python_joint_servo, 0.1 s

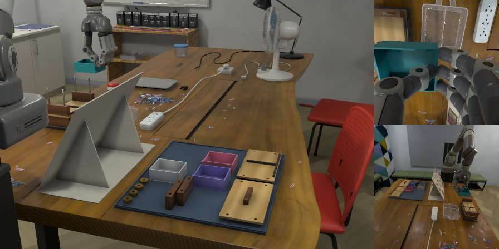R joints -25 38 -29 83 -5 76 64, 672 44 259, -1 -5 -100, -2 -100 5, 0, tips 0 -12 175, 30 9 178, 0 9 177, -30 9 178. Torso joints 751. Base. Camera -765 -787 609, 89 30 -35, 32 -95 0
arm.servo_j([-0.437, 0.656, -0.511, 1.453, -0.094, 1.330, 1.109])
arm.gripper.move(0.000)
arm.move_thumb(0.000, -0.012, 0.175)
arm.move_index(0.030, 0.009, 0.178)
arm.move_middle(0.000, 0.009, 0.177)
arm.move_ring(-0.030, 0.009, 0.178)
torso.move(0.751)
base.move(0.000, 0.000, 0.000)

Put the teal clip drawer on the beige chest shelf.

arm.servo_j([-0.478, 0.724, -0.491, 1.389, -0.068, 1.317, 1.178])
arm.move_thumb(0.000, 0.006, 0.166)
arm.move_index(0.030, -0.001, 0.173)
arm.move_middle(0.000, 0.001, 0.174)
arm.move_ring(-0.030, -0.003, 0.173)
